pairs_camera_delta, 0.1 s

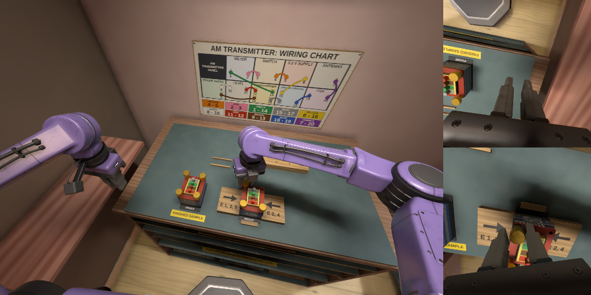R 87 124 632, 0 67 74, 98 -13 12, 30. L -310 108 523, 0 67 74, -98 -14 13, 17. Base. Head 5 48. Camera 662, 0 -67 -74

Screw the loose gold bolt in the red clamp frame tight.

R: position x=+0 y=+0 z=+0 rotation rx=+0.0 ry=-25.5 rz=-28.2 | L: position x=+0 y=+0 z=+0 rotation rx=-0.1 ry=+0.0 rz=+0.0 | base forward=+0 left=+0 turn_left=+0.0
